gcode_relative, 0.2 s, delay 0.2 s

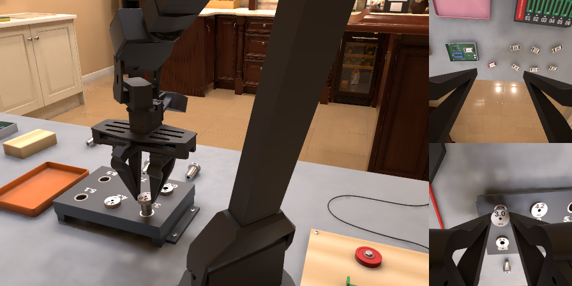R 203 -282 74, -2 0 -100, 0 100 0, 25. L 397 470 238, 1 -2 -100, 1 100 -2, 66. Camera -205 -539 370, 86 31 -41, 34 -94 1

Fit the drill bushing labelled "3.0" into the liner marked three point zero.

T1 G91 G1 X0.0 Y0.1 Z-8.9 A0.0 B0.0 C0.0 S20.9
